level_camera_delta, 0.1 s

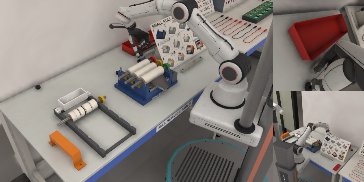R 18 919 1525, 19 92 -36, 44 24 86, 10, tips 21 44 177, 22 89 178, 8 62 106, -14 57 94, -30 55 84. Base. Camera 1762, 0 63 78, 100 0 0

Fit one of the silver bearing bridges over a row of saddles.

R481503483499500500501t500500500i500501500m499500499r500501499l501500500 B500500500
